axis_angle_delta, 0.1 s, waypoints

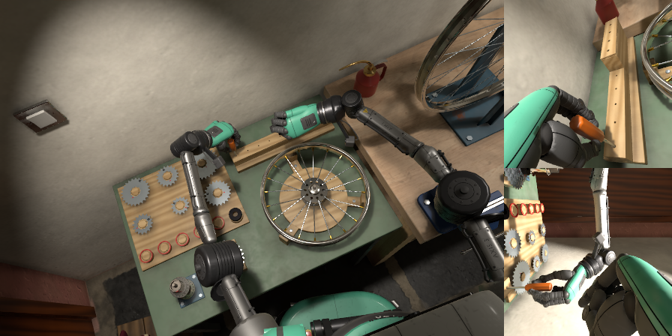R 636 148 261, 52 64 -57, -61 74 28, 0, tips 21 44 80, 17 48 124, 6 44 75, -10 40 66, -23 39 60. L 667 293 127, 4 -10 -99, -69 72 -10, 10, tips 15 -33 124, 24 -60 126, 6 -55 125, -10 -43 56, -22 -42 50. Base. Camera 113 176 1181, 40 5 -91, -12 -99 -11

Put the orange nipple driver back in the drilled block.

right position: 0.0 -0.1 0.0; rotation: 0.55 -0.53 0.65 0.4; thumb: 0.0 0.0 0.0; index: 0.0 0.0 0.0; middle: 0.0 0.0 0.0; ring: 0.0 0.0 0.1; little: 0.0 0.0 0.0
left position: 0.0 0.0 -0.8; rotation: 0.58 0.77 0.26 0.9; gripper: 0.0; thumb: 0.4 -1.8 -0.6; index: -0.3 1.6 -0.6; middle: 0.0 0.0 0.0; ring: 0.0 0.0 0.0; little: 0.0 0.0 0.0
base: 0.0 -0.1 0.0
